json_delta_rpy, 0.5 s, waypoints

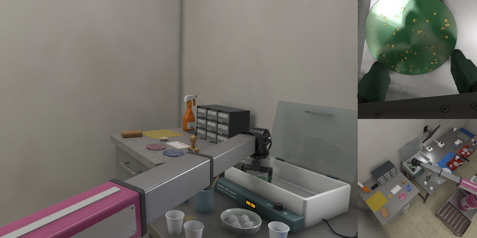R 301 -1001 807, 0 0 -100, -81 -59 0, 90. Camera -512 -153 1247, 85 -50 -17, -51 -86 1

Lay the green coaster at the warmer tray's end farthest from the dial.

{"arm": {"position": {"x": -0.1, "y": 0.0, "z": -8.0}, "rotation": {"roll": -0.1, "pitch": 0.0, "yaw": 0.0}, "grip": 0.86}}
